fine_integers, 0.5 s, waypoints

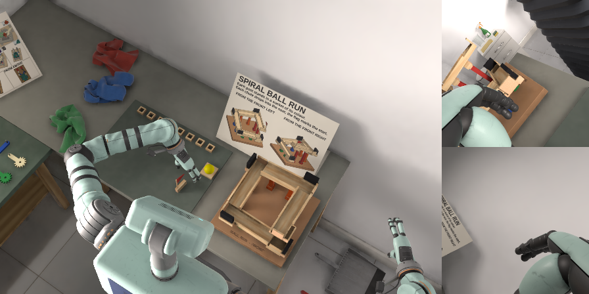R 457 -462 1133, 50 29 -82, 71 41 58, 81, tips 13 -10 103, 18 89 104, 3 90 105. L 422 217 881, 0 0 -100, 13 99 0, 69, tips 13 1 105, 18 -80 105, 3 -80 105. Base. Camera -203 -299 2501, 42 25 -87, 53 -85 1
45712,-46202,113335,13653,23695,7554,8060,1264,-1037,10329,1778,8905,10425,342,8954,10524,42219,21702,88064,2096,31338,-75,6855,1299,132,10468,1813,-7997,10536,340,-7969,10546,0,0,0

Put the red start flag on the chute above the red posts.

45743,-46198,113325,13659,23694,7548,8060,1259,-1023,10334,1784,8896,10429,337,8944,10527,41848,25103,83617,2306,31386,-41,6864,1305,182,10470,1811,-8017,10532,345,-7932,10541,5,-7,3
